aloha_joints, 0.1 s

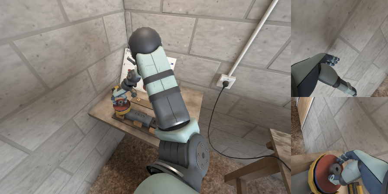R joints 138 21 -40 101 -51 -16 -54, 475 -381 122, -1 0 -100, 82 58 0, 43, tips 13 12 104, 20 67 106, 5 67 105, -8 34 51. L joints 152 18 41 114 46 -5 -3, 519 132 254, 5 4 -100, -100 -2 -5, 81, tips 13 11 103, 18 -89 104, 3 -90 105, -10 -90 102. Torso joints 743. Base. Head -58 45. Camera 98 -71 629, 38 -60 -70, -84 -54 0
[2.658, 0.314, 0.708, 1.984, 0.806, -0.080, -0.048, 1.00, 0.013, 0.011, 0.103, 0.018, -0.089, 0.104, 0.003, -0.090, 0.105, -0.010, -0.090, 0.102, 2.416, 0.368, -0.690, 1.765, -0.884, -0.272, -0.937, 0.53, 0.013, 0.012, 0.104, 0.020, 0.067, 0.106, 0.005, 0.067, 0.105, -0.008, 0.034, 0.051, 0.743, 0.000, 0.000, 0.000, -1.005, 0.779]

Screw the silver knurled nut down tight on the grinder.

[2.658, 0.314, 0.707, 1.984, 0.806, -0.080, -0.048, 1.00, 0.013, 0.011, 0.103, 0.018, -0.089, 0.104, 0.003, -0.090, 0.105, -0.010, -0.090, 0.102, 2.292, 0.481, -0.617, 1.457, -1.091, -0.632, -1.141, 0.52, 0.013, 0.012, 0.104, 0.020, 0.067, 0.106, 0.005, 0.067, 0.105, -0.008, 0.034, 0.054, 0.743, 0.000, 0.000, 0.000, -1.004, 0.779]
